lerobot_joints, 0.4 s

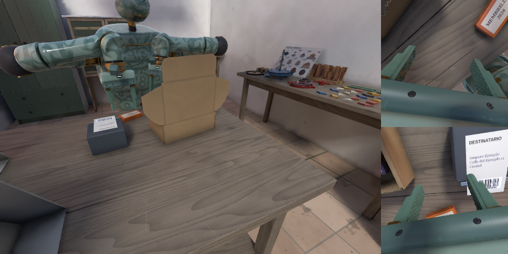R joints 108 46 -81 119 131 -120 116, 490 -182 132, 9 -1 -100, -4 -100 0, 68. L joints 110 23 -84 131 120 -101 79, 376 14 122, 8 -20 -98, -88 -48 3, 88. Torso joints 170. Base. Camera 1139 -308 365, -73 48 -48, 55 83 -1
{"right_j1.pos": 108.3, "right_j2.pos": 46.0, "right_j3.pos": -81.2, "right_j4.pos": 119.0, "right_j5.pos": 131.4, "right_j6.pos": -119.7, "right_j7.pos": 115.7, "right_grip.pos": 62, "left_j1.pos": 110.1, "left_j2.pos": 23.0, "left_j3.pos": -84.1, "left_j4.pos": 131.1, "left_j5.pos": 120.3, "left_j6.pos": -101.2, "left_j7.pos": 78.6, "left_grip.pos": 80, "t1.pos": 170.2, "forward.pos": 0.0, "left.pos": 0.0, "turn_left.pos": 0.0}

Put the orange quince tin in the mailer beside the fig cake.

{"right_j1.pos": 108.3, "right_j2.pos": 50.3, "right_j3.pos": -81.0, "right_j4.pos": 121.6, "right_j5.pos": 131.8, "right_j6.pos": -119.9, "right_j7.pos": 114.1, "right_grip.pos": 62, "left_j1.pos": 107.4, "left_j2.pos": 4.1, "left_j3.pos": -83.4, "left_j4.pos": 124.2, "left_j5.pos": 115.8, "left_j6.pos": -101.0, "left_j7.pos": 73.1, "left_grip.pos": 80, "t1.pos": 170.7, "forward.pos": 0.0, "left.pos": 0.0, "turn_left.pos": 0.0}
